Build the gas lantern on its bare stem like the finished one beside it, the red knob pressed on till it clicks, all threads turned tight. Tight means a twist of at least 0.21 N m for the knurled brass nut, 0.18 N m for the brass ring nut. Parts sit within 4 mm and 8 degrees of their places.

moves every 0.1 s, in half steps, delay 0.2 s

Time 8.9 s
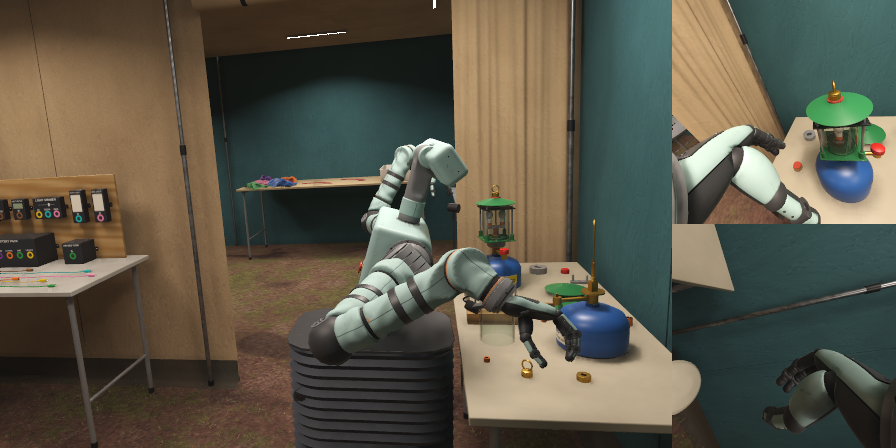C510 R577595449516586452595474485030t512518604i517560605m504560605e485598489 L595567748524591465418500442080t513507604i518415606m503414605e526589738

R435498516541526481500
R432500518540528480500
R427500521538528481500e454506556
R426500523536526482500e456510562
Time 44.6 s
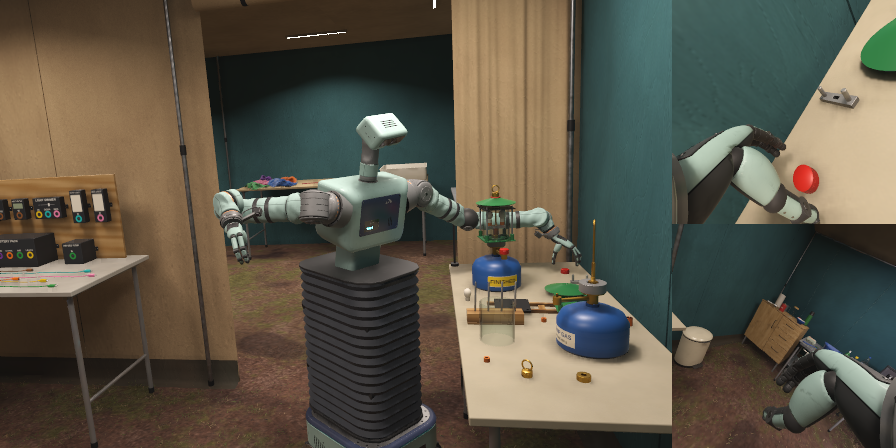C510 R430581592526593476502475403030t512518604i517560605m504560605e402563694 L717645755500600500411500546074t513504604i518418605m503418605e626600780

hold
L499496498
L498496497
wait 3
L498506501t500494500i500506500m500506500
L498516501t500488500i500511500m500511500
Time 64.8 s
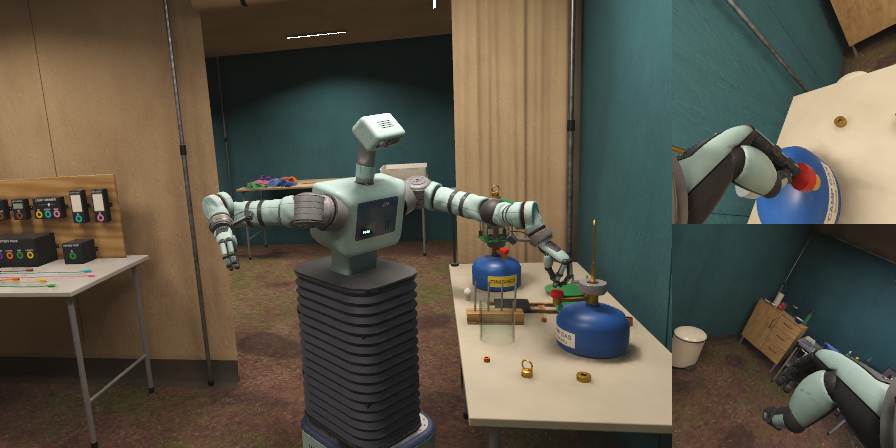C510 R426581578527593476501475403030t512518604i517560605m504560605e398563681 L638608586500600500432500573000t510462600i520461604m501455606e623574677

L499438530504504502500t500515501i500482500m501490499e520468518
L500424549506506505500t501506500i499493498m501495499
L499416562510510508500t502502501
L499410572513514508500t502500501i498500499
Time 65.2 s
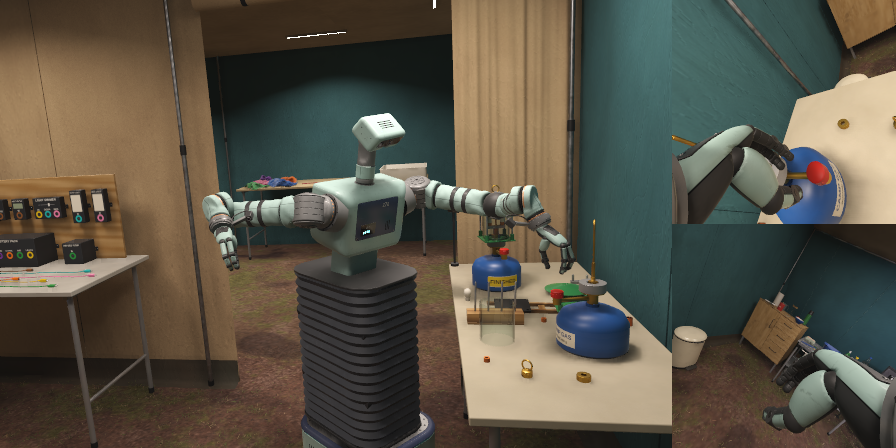C510 R426581578527593476501475403030t512518604i517560605m504560605e398563681 L638595592499600502434497575033t509484603i520437607m502439606e628568681

L501408575513514508500i499500500
L504408573516514509500m501500500
L510406571516514509500
L518406568516516509500t501499501i500501500
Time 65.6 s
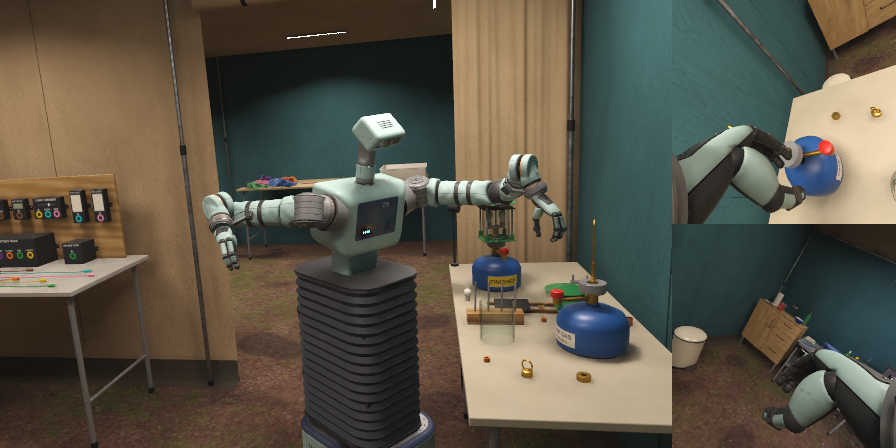C510 R426581578527593476501475403030t512518604i517560605m504560605e398563681 L638576607494599512443486581034t511484604i518437606m503438605e634558689

L526412572516514506500
L528424575513512505500t501499501
L525444571511510505500i499500499
L521460561509508503500t501500500
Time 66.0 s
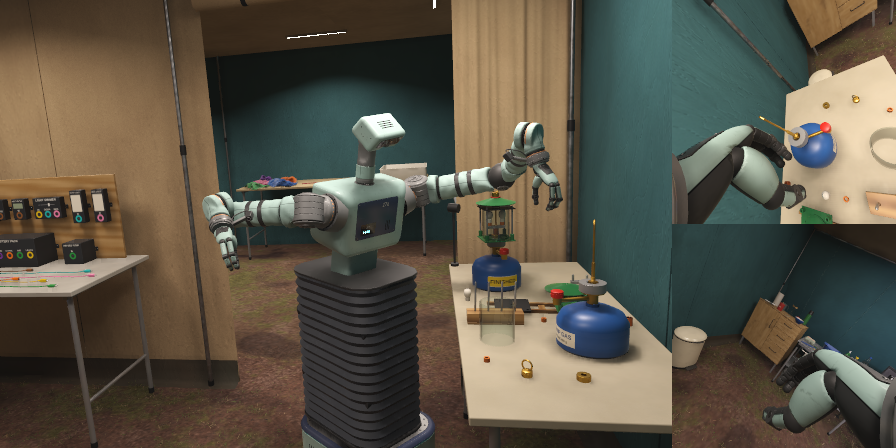C510 R426581578527593476501475403030t512518604i517560605m504560605e398563681 L643557623491597523452475584033t512483605i518438606m504438605e636545697

L515474543507504503500
L508484526504502502500
L502490513
hold
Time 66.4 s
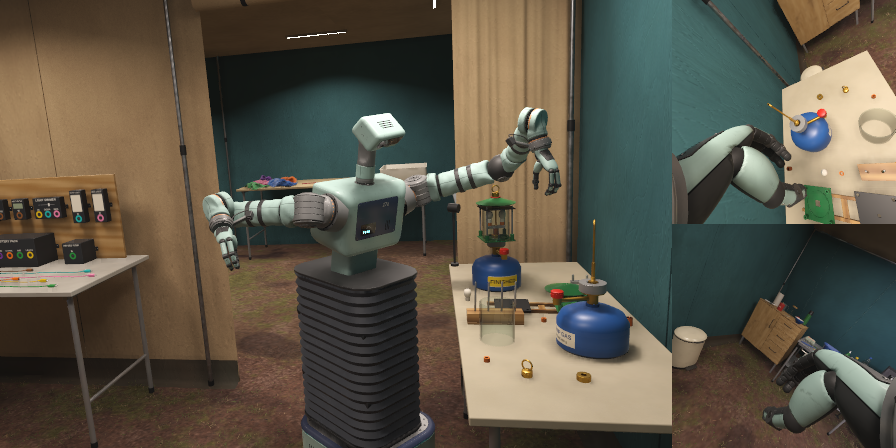C510 R426581578527593476501475403030t512518604i517560605m504560605e398563681 L646551633490595528456470585032t513483605i517438605m504438605e637541703

hold
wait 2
B501499500
B504495504
L500498500 B509487511
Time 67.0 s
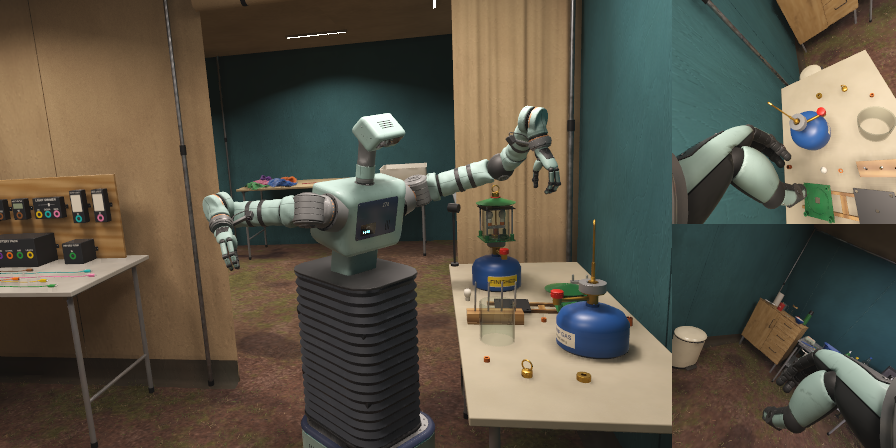C510 R426581578527593476501475403030t512518604i517560605m504560605e398563681 L646551633490595529456470585033t513483605i517438605m504438605e637540703

B516477519
B522468526
B528461532
B532455537
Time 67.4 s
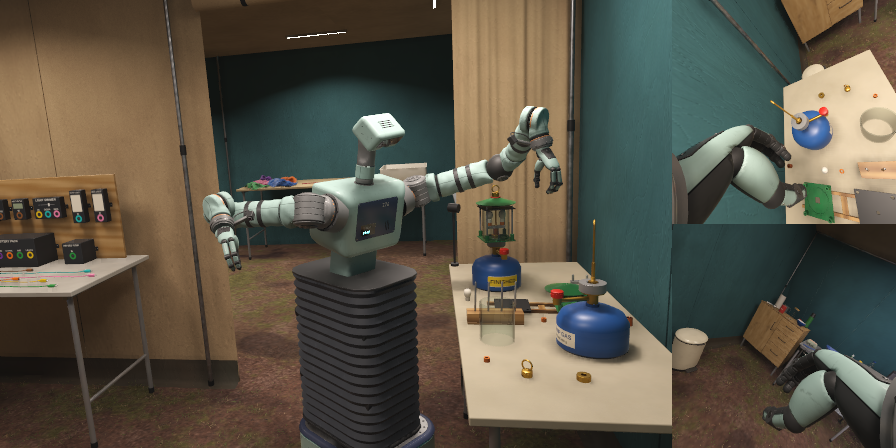C510 R430580567527593477505474404030t512518604i517560605m504560605e397563664 L647551632489595528453470583033t513483605i517438605m504438605e634540698

B535452540
B538449542
B538449543
B537450542
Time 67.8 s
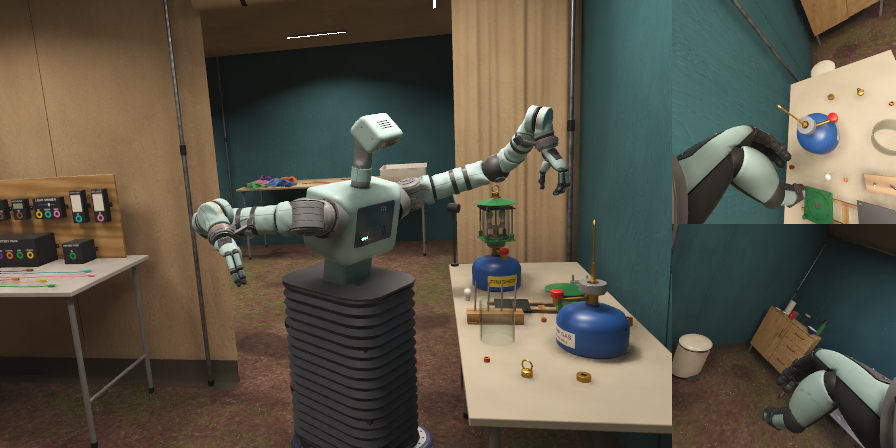C510 R440581533530593481517475405030t512518604i517560605m504560605e397563625 L649551623486595527443470577033t513483605i517438605m504438605e628541688

B535452540
B532457536
B527463531
B521471524
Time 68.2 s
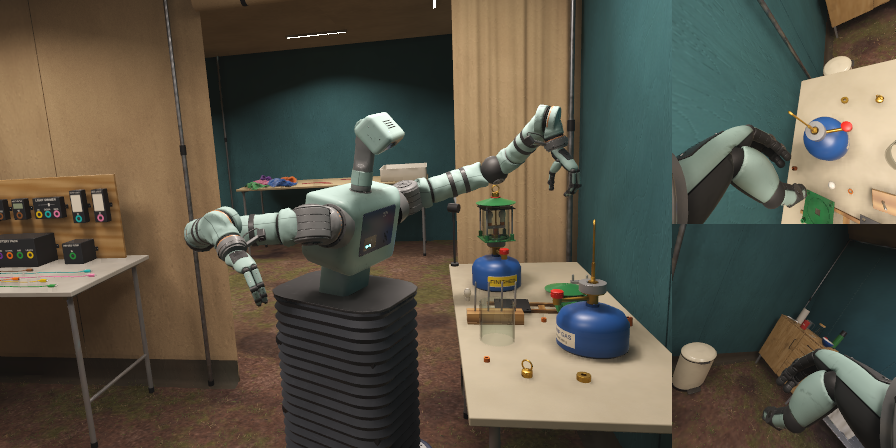C510 R457581499532593485529475407030t512518604i517560605m504560605e402563587 L653551614483595525434470569033t513483605i517438605m504438605e624540678

B514479517
B508489509
hold
hold
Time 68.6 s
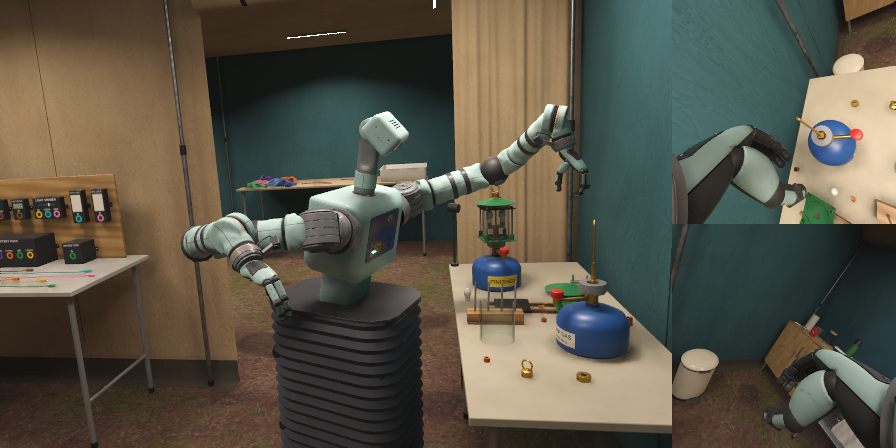C510 R468581482533594487535475410030t512518604i517560605m504560605e406563570 L655551610481595524430470564033t513483605i517438605m504438605e622540674

hold
hold
hold
hold
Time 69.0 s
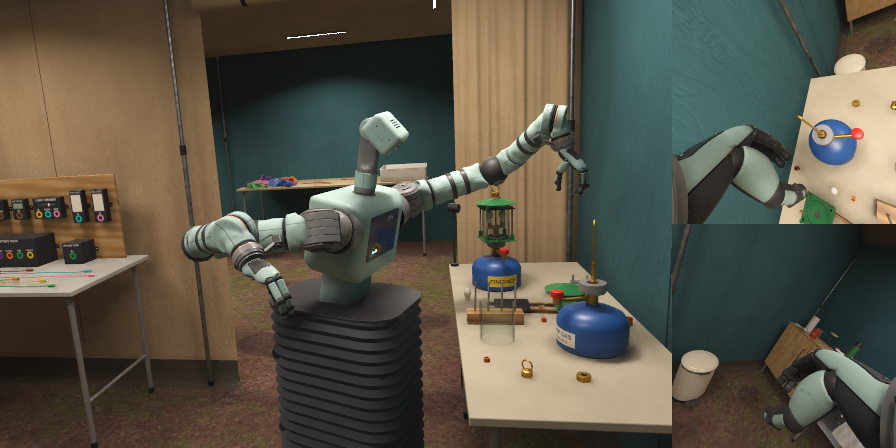C510 R468581483533593487535475410030t512518604i517560605m504560605e406563570 L655551612481595523429470564033t513483605i517438605m504438605e622540673

hold
hold
L498498504
R501506502e503508498 L501510502e501498504
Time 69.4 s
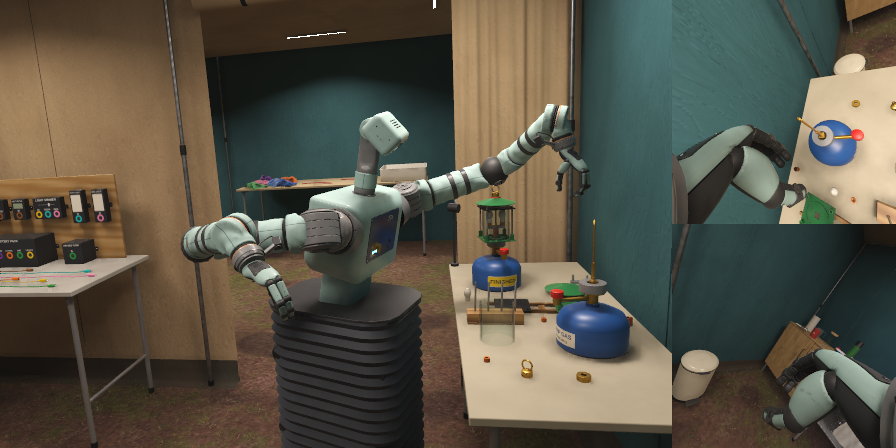C510 R468581483533593487535475410030t512518604i517560605m504560605e406563570 L655551611481595524430470564033t513483605i517438605m504438605e622540673

R502524499501500502500e509522499 L502528499501500502500e502504510
R502538499e514534502 L503542498e505518511
R503546500e516540509 L504550499e509530513
R501548502e517540510 L502550503e509532516
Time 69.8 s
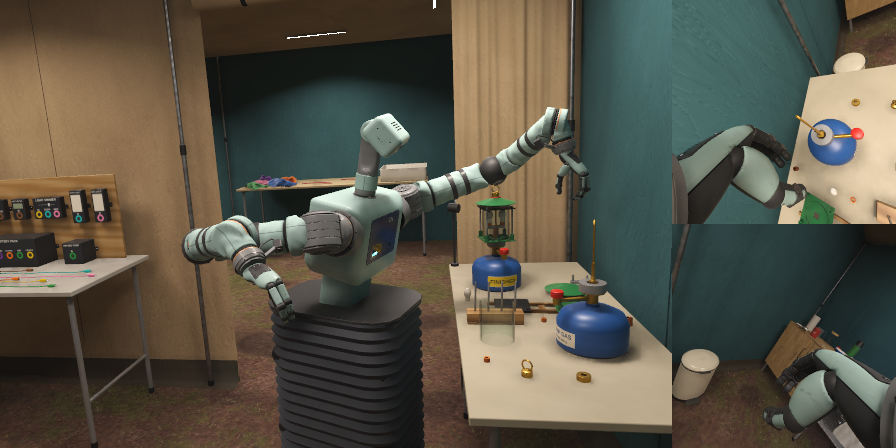C510 R468585483532594487535476410030t512518604i517560605m504560605e408568570 L656556610480595524430469564033t513483605i517438605m504438605e623542675

R498544504e517538510 L498542504e508534511
R495536503e517534510 L496532505e509532506
R495532503e518532509 L493528505e509530506
R495524503e518530509 L493518505e507528503
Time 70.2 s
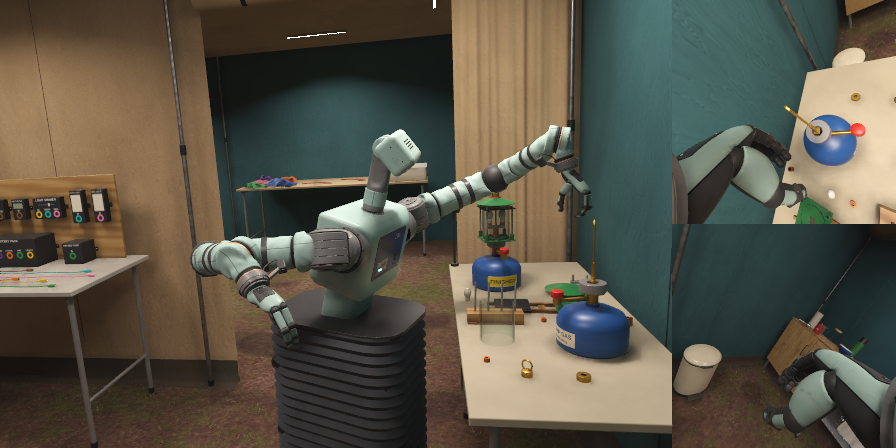C510 R469596482532594487535476410030t512518604i517560605m504560605e412577572 L656568610480595524430469564033t513483605i517438605m504438605e625550678

R497508502499500498500e515520507 L493502505499500498500e501514502
R497498502 L495492503e497498502
Le499496498
hold
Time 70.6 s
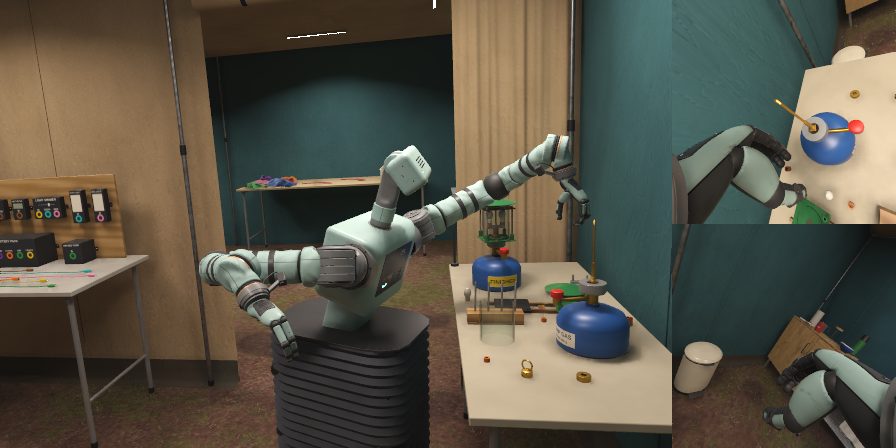C510 R468601483533594487535475410030t512518604i517560605m504560605e415581574 L656571611481595524430470564033t513483605i517438605m504438605e625553679

hold
L508518504501502502500
L518538509502504503500
L527556515503506505500
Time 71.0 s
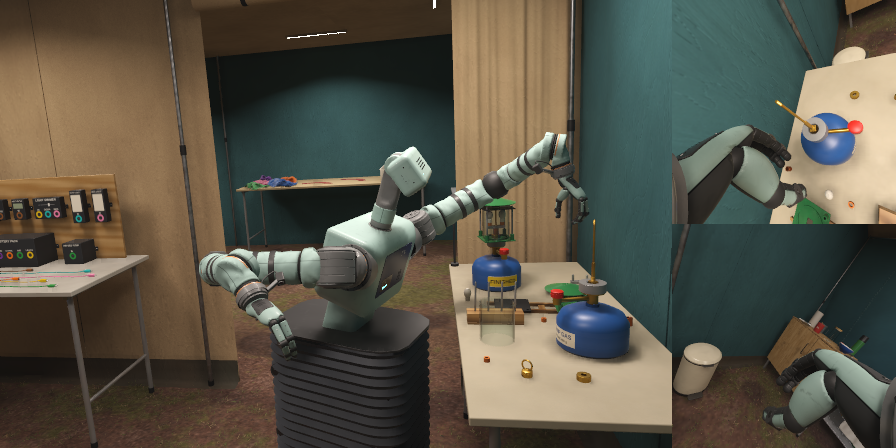C510 R468601483533593487535475410030t512518604i517560605m504560605e415581574 L655571611481595524430470564033t513483605i517438605m504438605e626553679

L534570520505506507500
L537582525506508508500
L539590529507510510500
L537592533508512509500
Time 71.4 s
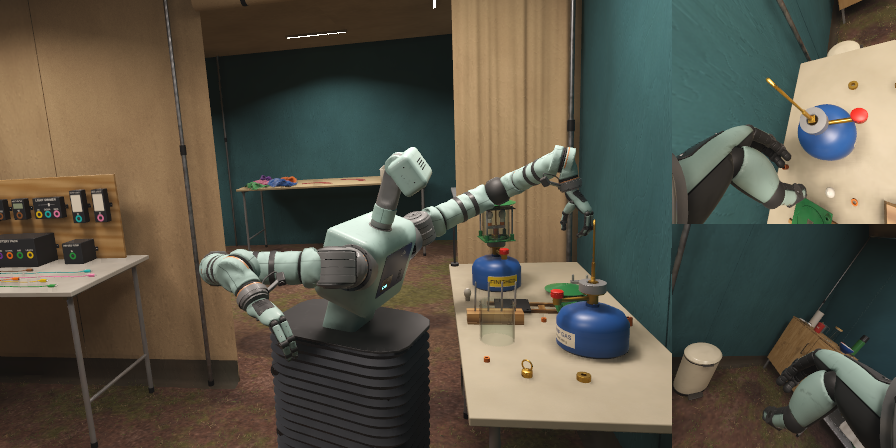C510 R468601483533593487535475410030t512518604i517560605m504560605e415581574 L662585614478593528434465566033t513483605i517438605m504438605e628562681

L533592538508512509500
L530592540508512509500
L529592541508512509500
L527590542508512509500
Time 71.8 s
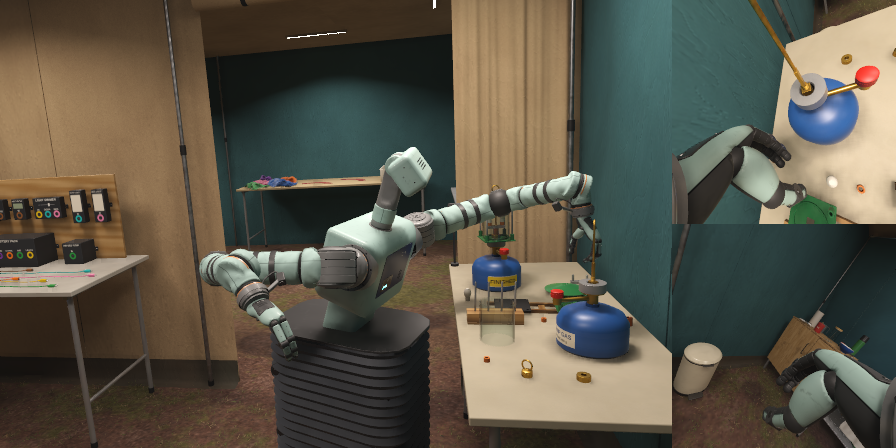C510 R468601483533593487535475410030t512518604i517560605m504560605e415581574 L670606622473590536443456569033t513483605i517438605m504438605e630572683

L525592543510512508500
L524590542509510506500
L522586538507508507500
L517576532506508505500
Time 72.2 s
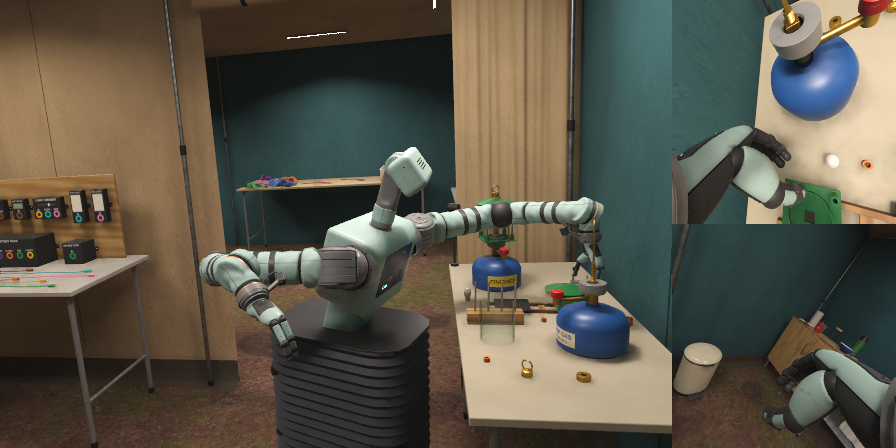C510 R468601483533593487535475410030t512518604i517560605m504560605e415581574 L676627632471585544453447571033t513483605i517438605m504438605e631582684

L510560522504506502500
L505538511
L501520504
L498508501
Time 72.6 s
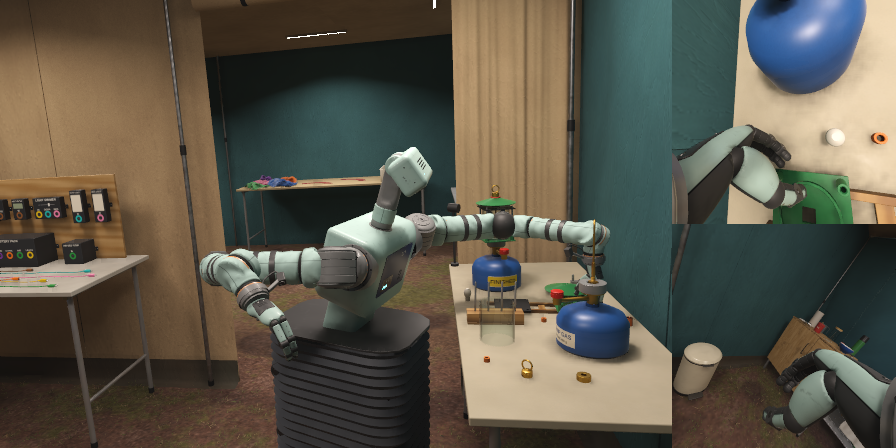C510 R468601483533593487535475410030t512518604i517560605m504560605e415581574 L680643638470582549459443571033t513483605i517438605m504438605e631589682

L498502501
hold
hold
L498506501
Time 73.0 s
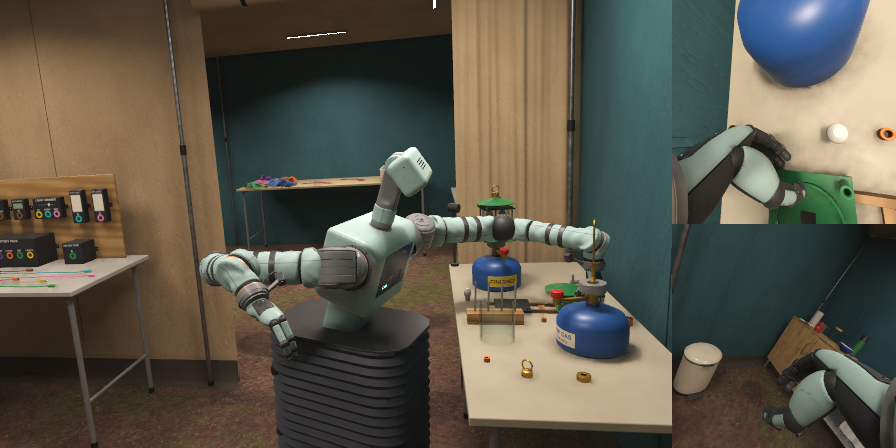C510 R468601483533593487535475410030t512518604i517560605m504560605e415581574 L680645638470582549459443571033t513483605i517438605m504438605e631590682

L498514504502500499500
L499518506
L501518504
L501516504
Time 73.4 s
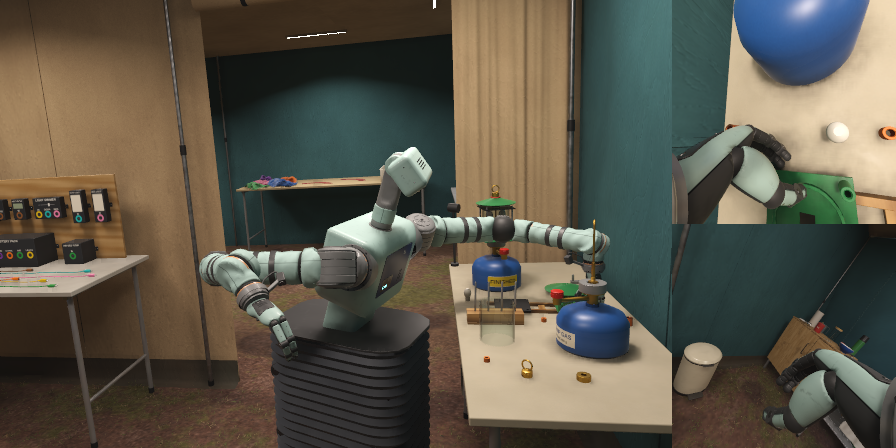C510 R468601483533593487535475410030t512518604i517560605m504560605e415581574 L680647638471582550458442570033t513483605i517438605m504438605e631591682

L499512506
hold
L498500501
Li500500501
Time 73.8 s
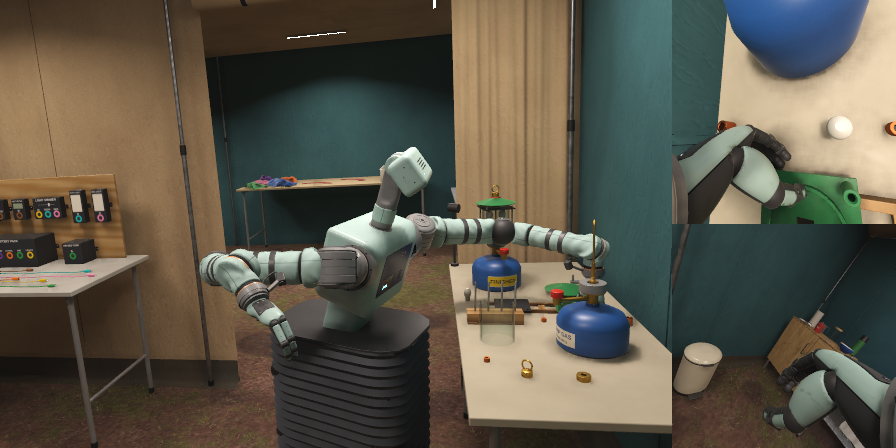C510 R468601483533593487535475410030t512518604i517560605m504560605e415581574 L681651639471582550458442570032t513483605i517438605m504439605e631593682

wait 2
Li501499500
L498500504i501498500
L501500512
L502498520
L503498522i500498500m499498500
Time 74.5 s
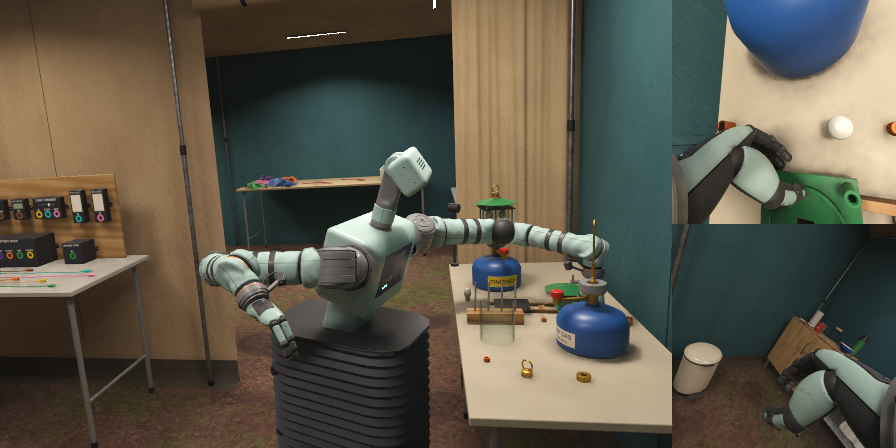C510 R468601483533593487535475410030t512518604i517560605m504560605e415581574 L681651639471582549458443571031t513483605i518439605m504439605e631593683

L503498518
L502492510505500504500
L501486504512502506500
L500482500516504509500
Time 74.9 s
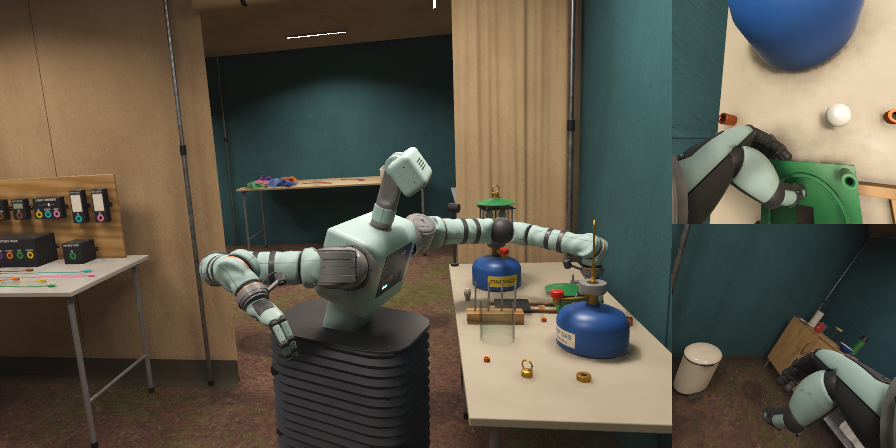C510 R468601483533593487535475410030t512518604i517560605m504560605e415581574 L682651643471582550458442570033t513483605i518438605m503438605e631593683

L502480499518508509500i499501500
L502484499515518507500
L498492501509526503500i500501500m501501500
L498494501508528501500m501502500
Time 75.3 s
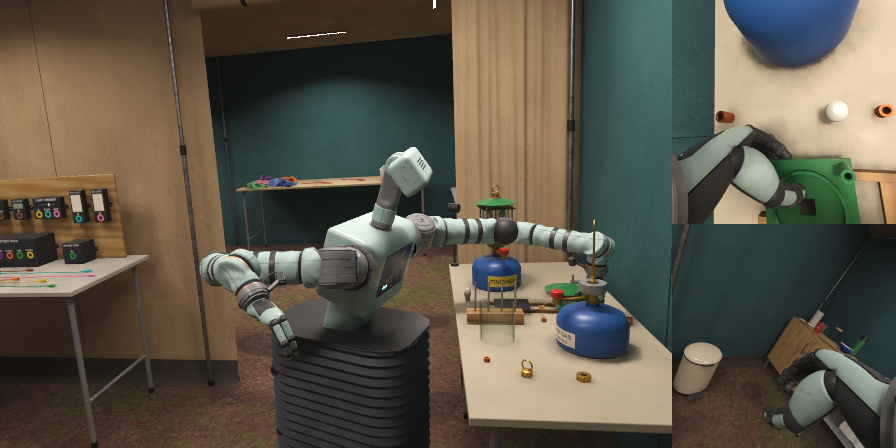C510 R468601483533593487535475410030t512518604i517560605m504560605e415581574 L682648643468573561466432565033t513483605i518438605m503437605e632592675

L498494501509528503500
L498494501509528503500
L498496501508530501500
L498496501508532501500
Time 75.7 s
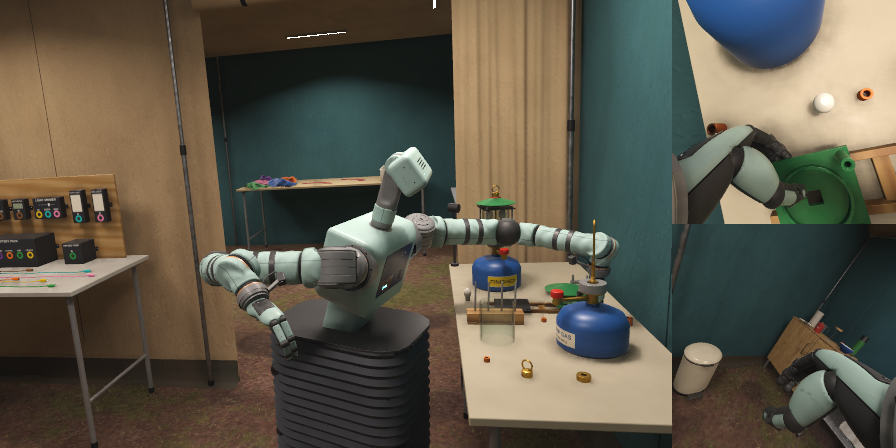C510 R468601483533593487535475410030t512518604i517560605m504560605e415581574 L683647644481568571482427565032t513483605i518438605m504438605e632592673

L497496502507534500500m500501500
L498496504507534500500
L498496504506530501500
L498498501503520500500m500501500
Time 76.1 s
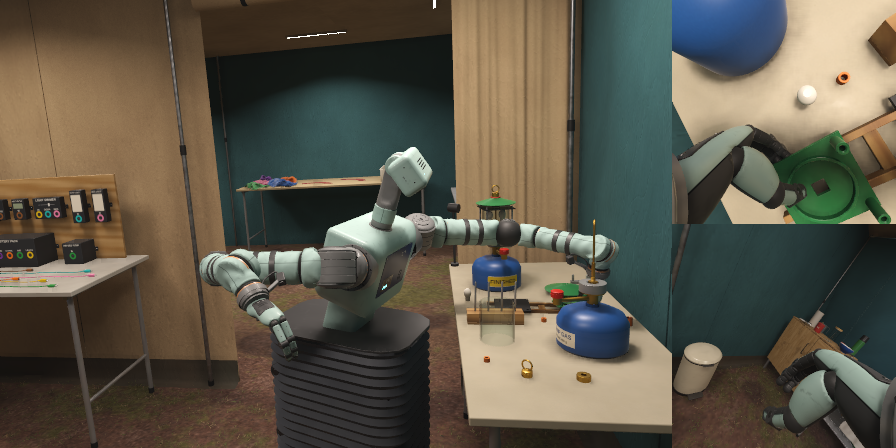C510 R468601483533593487535475410030t512518604i517560605m504560605e415581574 L683646644499563577499423563032t513483605i518438605m504438605e632592673

hold
L498496501500502500500
hold
hold
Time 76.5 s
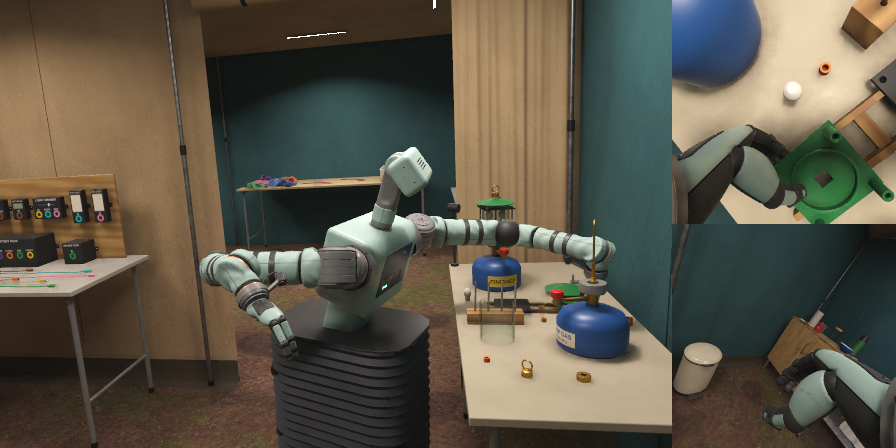C510 R468601483533593487535475410030t512518604i517560605m504560605e415581574 L684646644509562578507421561032t513483605i518438605m504438606e632593674

hold
Lt500495500i500505500m500506500
L498498501m500501500
Lt500495500i500505500
Lt500495500i500505500
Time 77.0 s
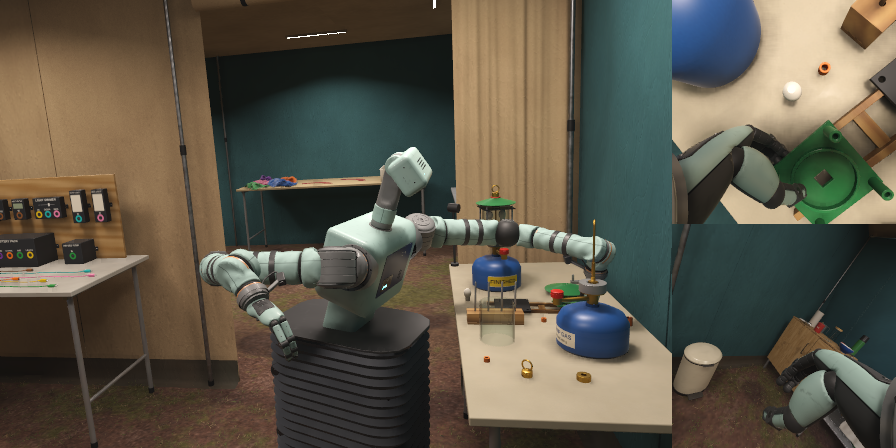C510 R468601483533593487535475410030t512518604i517560605m504560605e415581574 L684646644509562578507421561028t513481605i518441605m504441606e632593674

Lt500496500i499500500
Lt500496500i500499500
Lt500496500
Lt500496500
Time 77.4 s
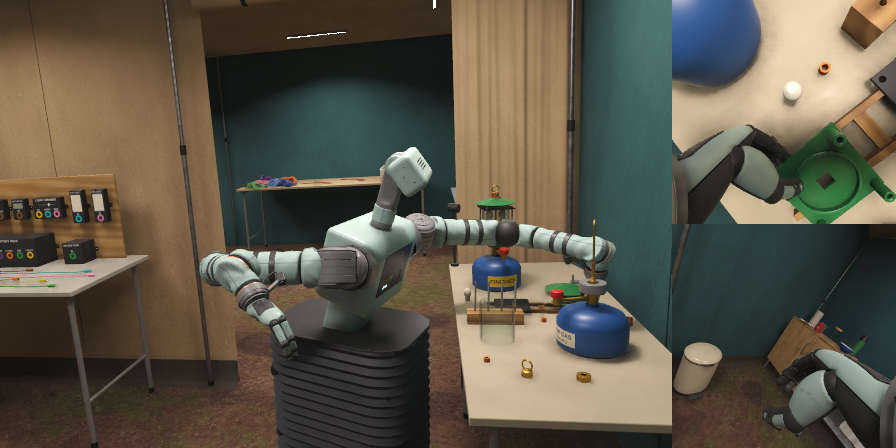C510 R468601483533593487535475410030t512518604i517560605m504560605e415581574 L684646644509562578507421561021t513476605i518444606m504440606e632593674

Lt500496500
Lt500496500
Lt500496500
Lt500496500
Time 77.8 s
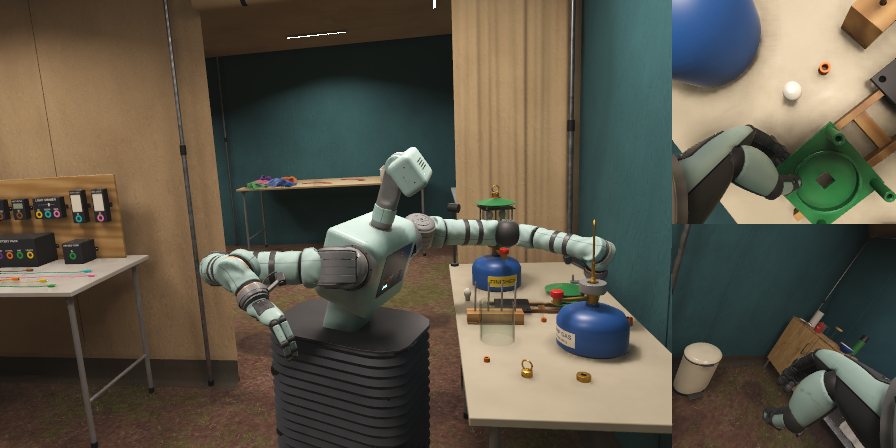C510 R468601483533593487535475410030t512518604i517560605m504560605e415581574 L684646644509562578507421561018t513471605i518442606m504440606e632593674

Lt500496500
Lt499496500
Lt500499500i500502500m500501500
Lt501489495i499509497m500505498
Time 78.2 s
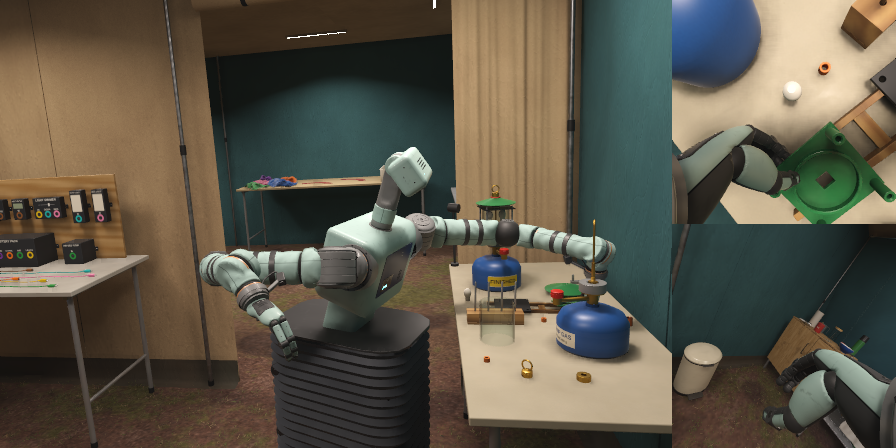C510 R468601483533593487535475410030t512518604i517560605m504560605e415581574 L684646644509562578507421561013t513467605i518442606m504440606e632593674

Lt503475486i499519493m500510496
Lt506465474i499527487m500515494
L498492501506500498500t507465472i499528486m500513495
L499486498518500497500
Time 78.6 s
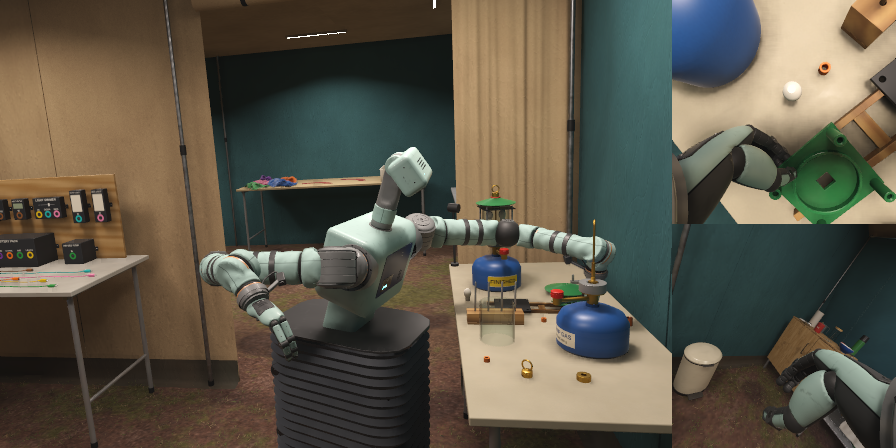C510 R468601483533593487535475410030t512518604i517560605m504560605e415581574 L684646644509561578507421561004t513461603i518446605m504444604e632593674

L498482497525500497500t507465472i499528486
L498480494529500497500t507465472
L498478497527500496500t507468475m501511496
L497476500522500497500
